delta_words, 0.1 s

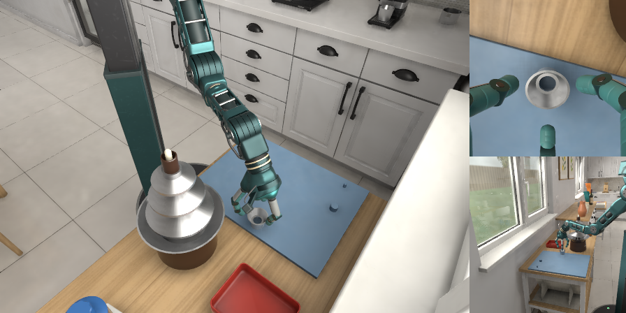R 63 666 468, -1 100 0, -60 0 80, 69, tips 0 -43 153, 37 21 153, -37 22 153. Base. Camera 750, 0 71 71, 100 0 0

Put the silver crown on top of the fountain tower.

R right 1 away 1 tipaway 0 close 1t500500500i500500500m500500500 B500500500
